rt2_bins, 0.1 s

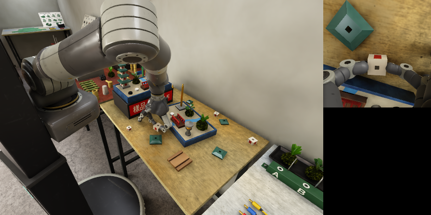R 367 -221 14, 0 0 -100, 20 98 -1, 32, tips 0 -29 158, 30 111 168, 0 26 160, -30 111 167. Base. Camera -175 -585 581, 70 44 -56, 54 -84 0

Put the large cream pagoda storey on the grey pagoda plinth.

0 129 128 134 129 128 129 227 128 128 128 128 126 129 128 128 128 128 126 129 128 128 128
